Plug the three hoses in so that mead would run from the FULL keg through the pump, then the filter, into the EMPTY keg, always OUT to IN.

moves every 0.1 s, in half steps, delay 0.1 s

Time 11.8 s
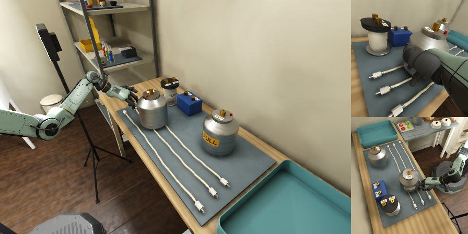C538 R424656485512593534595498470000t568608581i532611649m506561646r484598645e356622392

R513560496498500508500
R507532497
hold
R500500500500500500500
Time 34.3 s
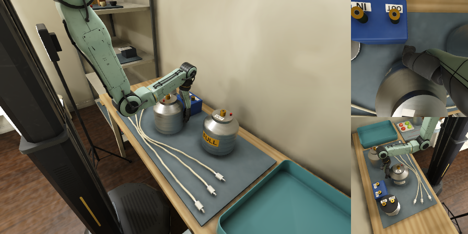C538 R495648461428569508568573492029t567607585i529647639m504665638r481650636e448598402

R476500506501510504500r504488506
R462502509501520504500r504488506
R447502512499528506500
R438502514501530506500i497501499r503485508
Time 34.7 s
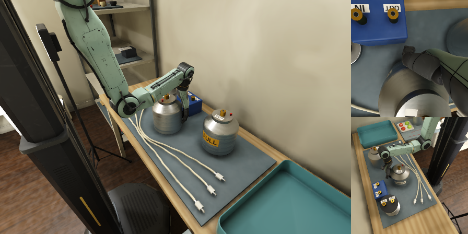C538 R491648463430570517568572484029t567607585i530647638m505663638r483654633e443599400

R435502518501524506500i497502499
R439502519500516508500i498504497r501484509
R447502520i500504497
R456504518i503495503r498482510
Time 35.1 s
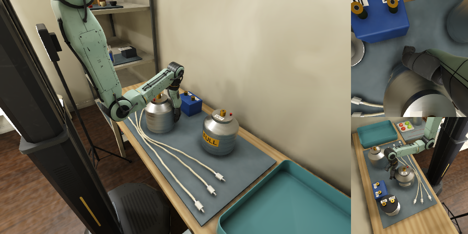C538 R482648466433570524565572476030t567606585i527649637m505663638r485656632e438600396

R467504512503504507500
Rt500500499m500499501
Rt500501498i500498501
Rt501501498i499500500
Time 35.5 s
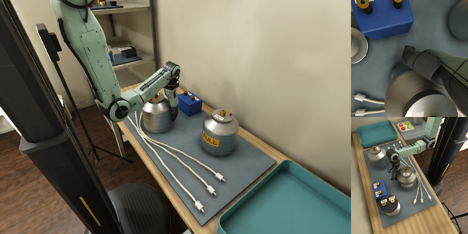C538 R478648468433570525566572476028t567607584i530645640m505663639r484656632e437600395

Rt501501498
R489502502t500500499i500499501
Rt499500501
R502494500501502504500
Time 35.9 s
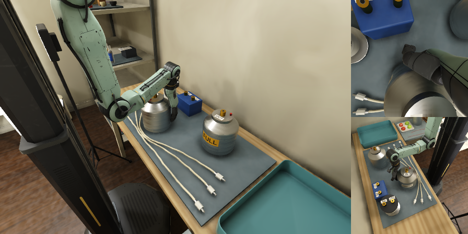C538 R478648468433569525565572476027t568607583i530644640m505663639r483654633e437600395

R524482493500500502500t500499502
R535476491502506502500t500499501
R528482493509516508500
R519490496516524513500
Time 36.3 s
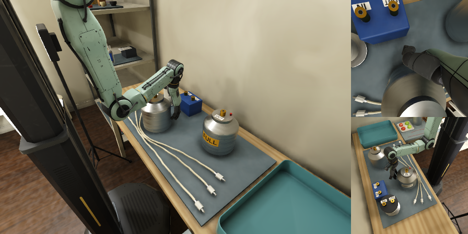C538 R483644467433569528564573476027t568607585i530644641m505663639r483639642e439600397

R517492495518526514500
R521488498520528510500
R528482502523528509500
R542472506523526507500
